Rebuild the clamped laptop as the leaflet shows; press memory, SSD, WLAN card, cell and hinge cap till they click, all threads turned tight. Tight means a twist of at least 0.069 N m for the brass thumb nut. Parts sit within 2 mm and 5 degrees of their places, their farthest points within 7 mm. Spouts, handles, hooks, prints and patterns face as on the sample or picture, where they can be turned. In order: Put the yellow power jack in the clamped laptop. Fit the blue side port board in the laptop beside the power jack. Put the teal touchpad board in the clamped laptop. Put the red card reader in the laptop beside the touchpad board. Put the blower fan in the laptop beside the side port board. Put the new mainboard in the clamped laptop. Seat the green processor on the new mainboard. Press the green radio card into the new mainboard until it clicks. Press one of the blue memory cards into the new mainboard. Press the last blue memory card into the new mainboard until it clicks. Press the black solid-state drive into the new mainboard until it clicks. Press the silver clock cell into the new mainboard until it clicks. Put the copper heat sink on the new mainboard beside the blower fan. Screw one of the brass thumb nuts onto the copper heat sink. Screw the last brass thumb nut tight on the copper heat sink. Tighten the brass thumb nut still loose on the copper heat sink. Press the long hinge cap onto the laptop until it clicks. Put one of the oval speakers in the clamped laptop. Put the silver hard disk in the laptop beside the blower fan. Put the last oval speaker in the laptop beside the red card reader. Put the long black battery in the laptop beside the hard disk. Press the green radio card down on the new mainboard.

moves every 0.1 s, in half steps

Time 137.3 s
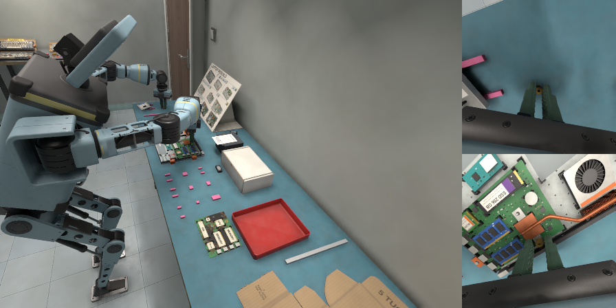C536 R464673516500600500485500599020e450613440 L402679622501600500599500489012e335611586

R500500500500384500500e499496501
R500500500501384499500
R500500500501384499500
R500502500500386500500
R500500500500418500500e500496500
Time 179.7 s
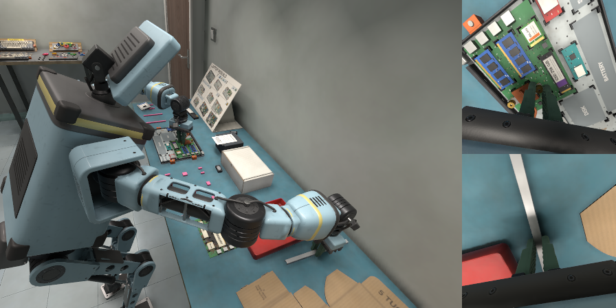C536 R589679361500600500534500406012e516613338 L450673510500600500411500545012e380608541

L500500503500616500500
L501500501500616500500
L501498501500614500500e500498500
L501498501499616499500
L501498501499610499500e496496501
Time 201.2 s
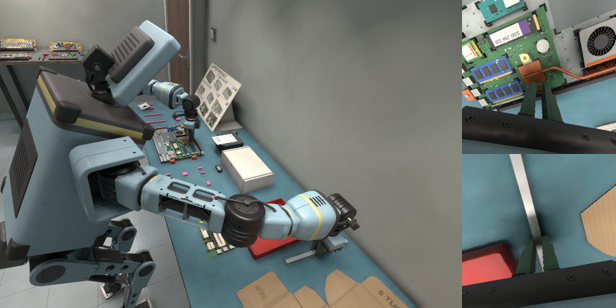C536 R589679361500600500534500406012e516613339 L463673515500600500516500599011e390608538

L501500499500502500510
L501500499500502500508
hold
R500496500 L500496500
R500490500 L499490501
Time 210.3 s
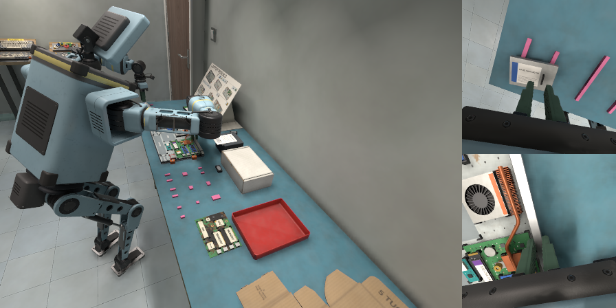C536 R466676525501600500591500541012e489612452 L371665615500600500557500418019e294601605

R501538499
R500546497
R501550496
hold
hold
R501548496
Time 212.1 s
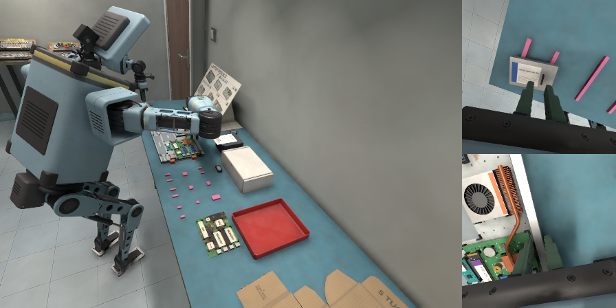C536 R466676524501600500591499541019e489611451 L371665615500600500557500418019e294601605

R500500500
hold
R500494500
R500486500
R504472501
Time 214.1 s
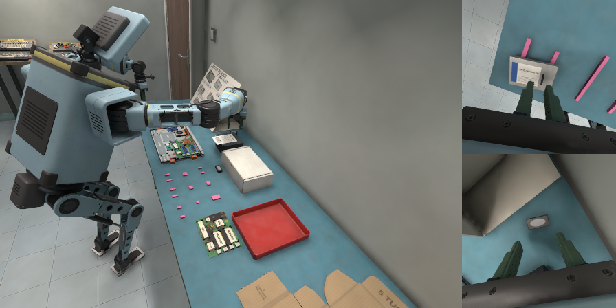C536 R522667548499599514600500503059e486610472 L371665615500600500557500418019e294601605

R514504509
hold
hold
hold
R496514507
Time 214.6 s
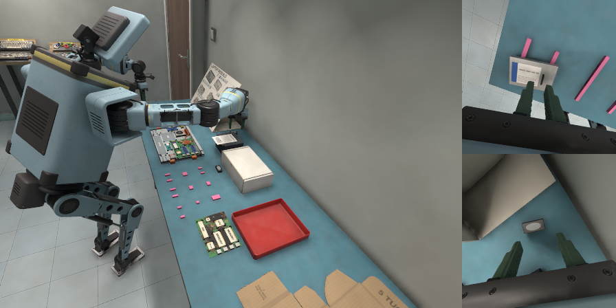C536 R524667549500599514600499503059e486611474 L371665615500600500557500418019e294601605

R493528516501502501500
R490540521
R490542521503500500500
R493534516
R500520506
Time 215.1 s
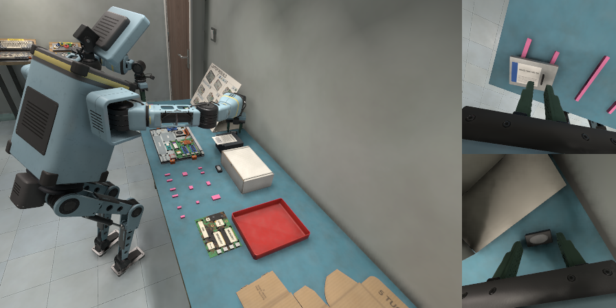C536 R522676554500599516600500502059e484615478 L371665615500600500557500418019e294601605

R501508501
hold
hold
R500500500500500500460
R500500500500500500460
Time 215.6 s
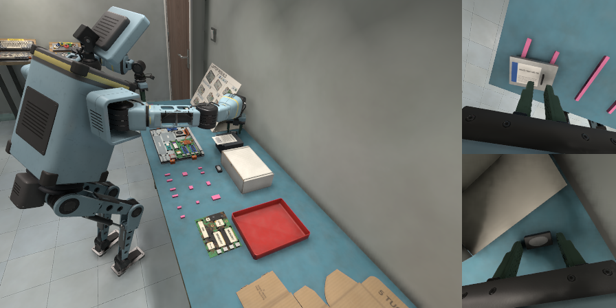C536 R522678554500599516600500502054e484616479 L371665615500600500557500418019e294601605

R500500500500500500460
R500500500500500500490
R500500500500500500490
R500500500500500500490
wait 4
R500494500
R499488499
R496474493500498500500
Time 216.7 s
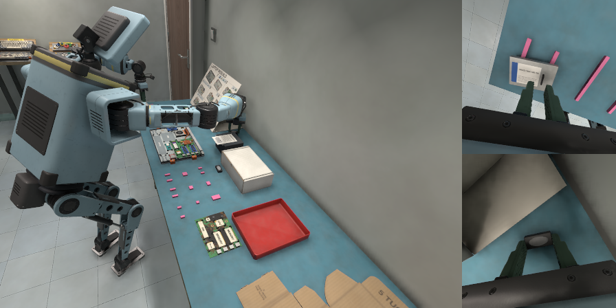C536 R522676554500599516600500502044e484615478 L371665615500600500557500418019e294601605

R489462483500496500500e512474472
R473454470497486500500
R454454459496476499500
R430464451496462499500
R410474448496452499500
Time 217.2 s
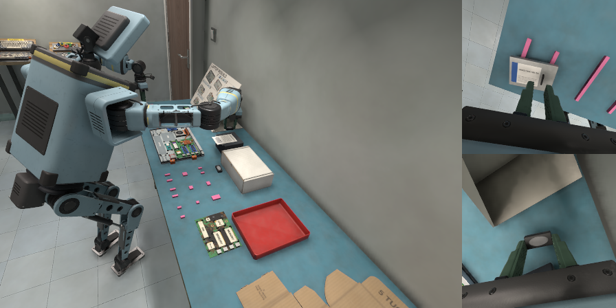C536 R512666546499599514598498520044e488609465 L371665615500600500557500418019e294601605

R396482454496444499500
R390486460496440499500e505490453
R387492468494440500500e502492473
R384496477494438500500e500494492
R381500485496438501500e500498506
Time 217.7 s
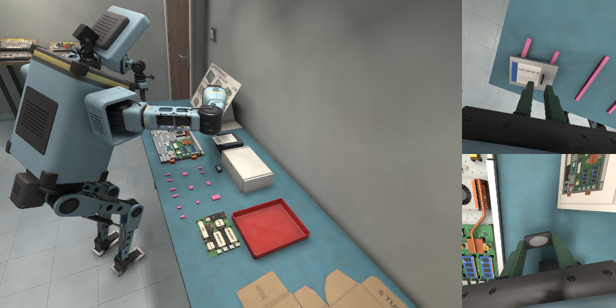C536 R483662536495600508574498567044e489607454 L371665615500600500557500418019e294601605

R376506494496436501500e500500520
R373510499497436503500e497504540
R370510505497436503500e494504554
R367516508499436504500e490508566
R367516510500436506500e485510576
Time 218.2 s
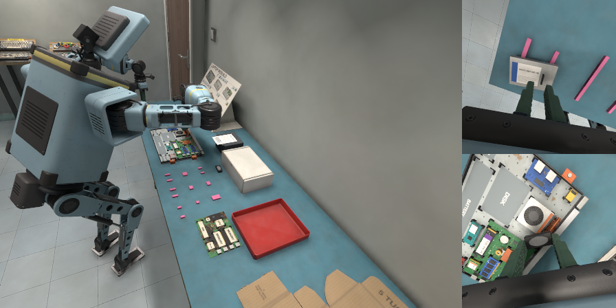C536 R449665535491600501523501597044e488608465 L371665615500600500557500418019e294601605

R364518510499434507500e480516585
R367516510500436506500e470512595
R381514511501444507500
R400514506501452507500
R428510504500464506500
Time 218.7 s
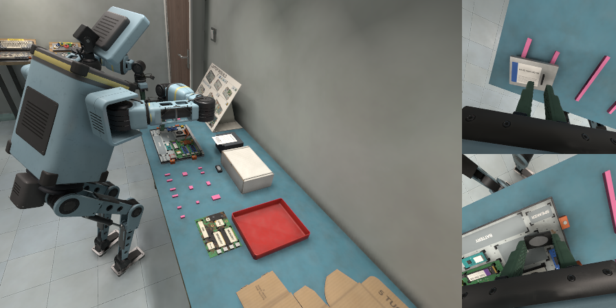C536 R416669538487599495469501595044e480612488 L371665615500600500557500418019e294601605

R455506503500478503500
R480502503501490501500
hold
R500500500
hold
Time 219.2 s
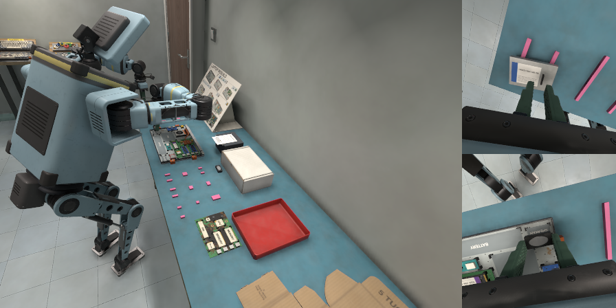C536 R410670538486599494459500591044e478613492 L371665615500600500557500418019e294601605

R500502500 L500502500
R499506499 L501508499503500494500
R496512499 L503516497504498487500
R493518499 L504526493506496480500
R492520497 L507534493509496477500
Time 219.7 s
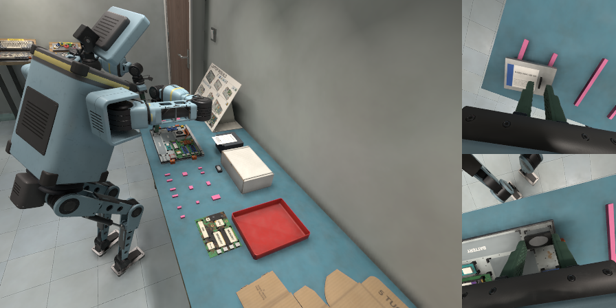C536 R409673538486599494459500591044e477615493 L372669614511599504558497418019e290603605

R492520497 L507532496507498482500
R494516500 L506526497504500490500
R497510500 L504516499501500496500
R500506500 L501510501
hold
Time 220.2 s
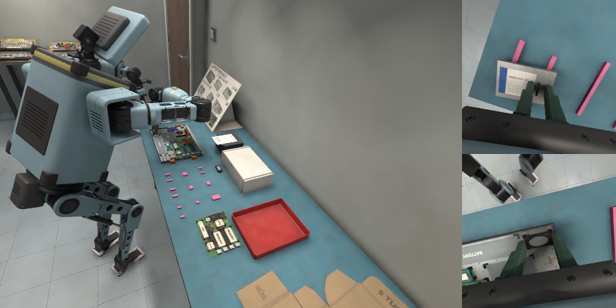C536 R408675538486599494459500591044e477616494 L373674614517598507558495419019e287607604

L500502500
L500502500500500500481
hold
L500500500
hold
hold
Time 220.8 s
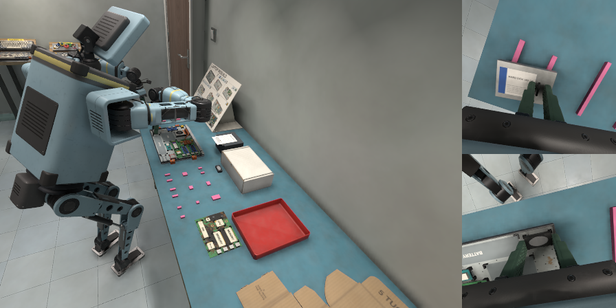C536 R408675538486599494459500591044e477616494 L373675614517598507558495419008e287607604

hold
hold
hold
R499504499
R499502499500500497510
R499500499500500497507
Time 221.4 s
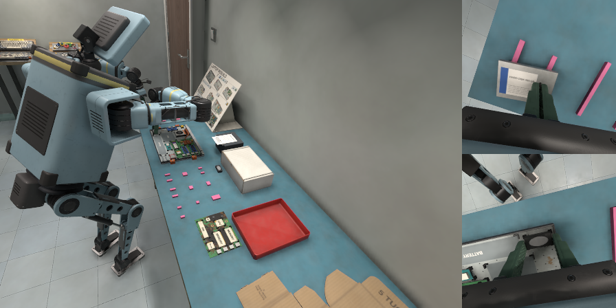C536 R408675538487599494459501591053e476616494 L373675614517598507558495419003e287607604

R500500500500500500500
hold
L500498500
R500496500 L500494500
R500488500 L501486499
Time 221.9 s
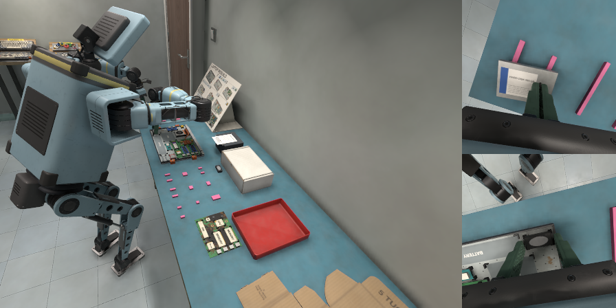C536 R408675538487599494459500591051e476616494 L373674614517598507558495419003e287607604

R503474500500502500500 L506474489499498501500
R506460500500508500500e504470496 L513462476497494503500
R517452503500520497500 L526456452496488507500
R531450509497534494508 L539458425494482508500e554470506
R548458512496554493500 L552470401491476511500e581474505
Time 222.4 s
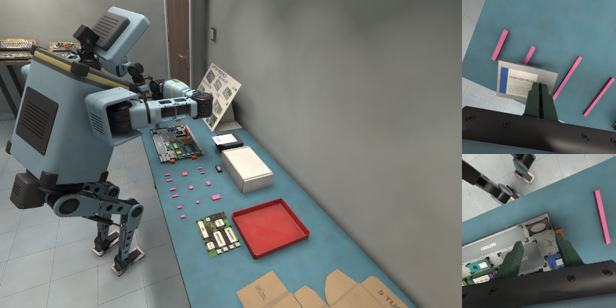C536 R413664539488599495477502597059e478609492 L379664601512599505567495426003e294602605

R562466515496570490500 L557484387490472513500e599480501
R571472517497578489500 L556494391491474511500e599482495
R575480519499584490500 L547502406493476513500
R575480519500586492500 L536502431494482508500
R575482519500586492500 L523504458496488504500
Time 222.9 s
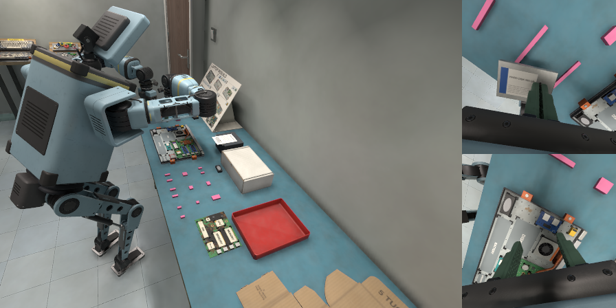C536 R432657543495600500550503586059e482603483 L391663577501600500581499441003e318598604

R573484520501586493500e509480475 L511502480
R573488520504586493500 L503500494
R573490517506584494500
R576492517504586496500
R575494519507586496500
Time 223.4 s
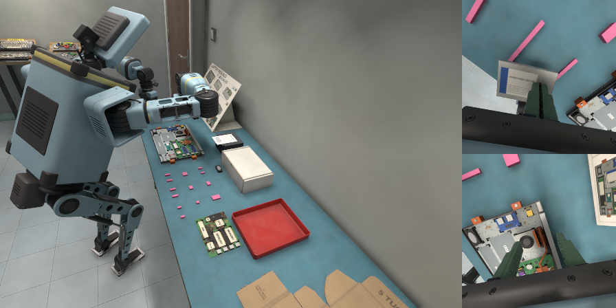C536 R452654549502600505597497524059e485601477 L392663575501600499582498442003e320599604

R575496519509586497500e504494484
R575498519510584499500e504496484
R573500517510582499500e503496489
R566502516510576499500
R554500515510564499500
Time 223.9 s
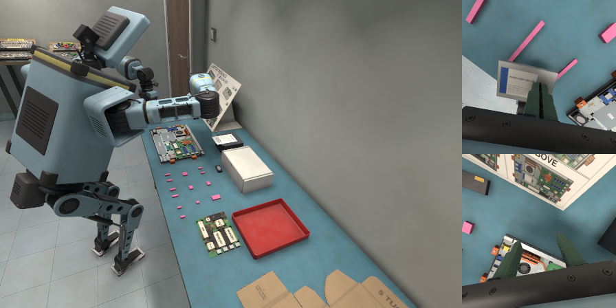C536 R471654553509599510587497451059e486600473 L392663576501600499582498442003e320599604

R538502510507546501500
R525500506504528501500
R513500501503514500500
hold
hold
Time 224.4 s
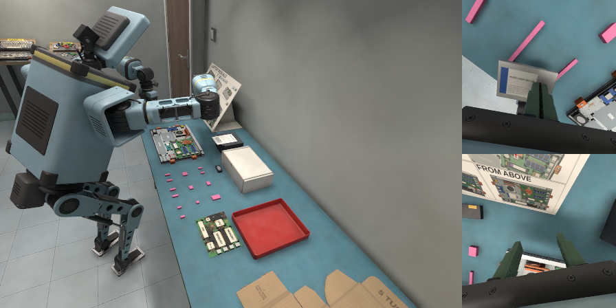C536 R476654554510599512577499436059e486601472 L392663576501600499582498442003e320599604

hold
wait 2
B499500493
B496499480
R500500500 L500498497501500501500 B492498465
L500498497 B489497452
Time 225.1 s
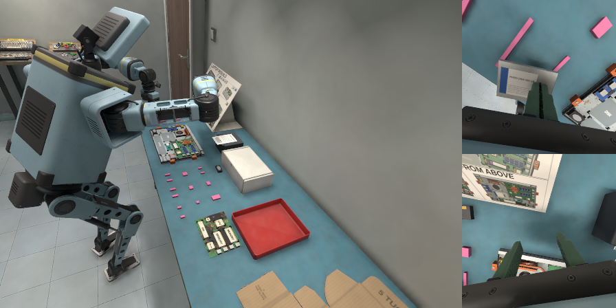C536 R479654546511599511573499432059e485601463 L397664572501600499578499438003e326599603

B487496441
B486495433
B485495428
B485496426
B485496428
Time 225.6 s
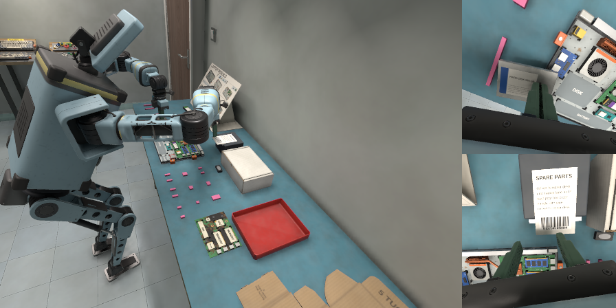C536 R491654502513599508554499416059e476601421 L418663547500600499561499420003e357599596

B485496432
B487496439
B489497448
L500500500 B492498461
B495498474
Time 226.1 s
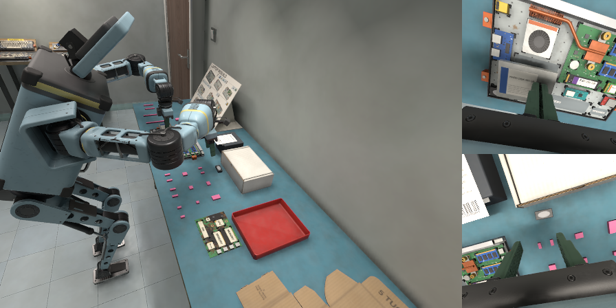C536 R491654464515599505535500406059e460601388 L429663524500600499543499409003e380598584

B498499489
hold
hold
hold
hold
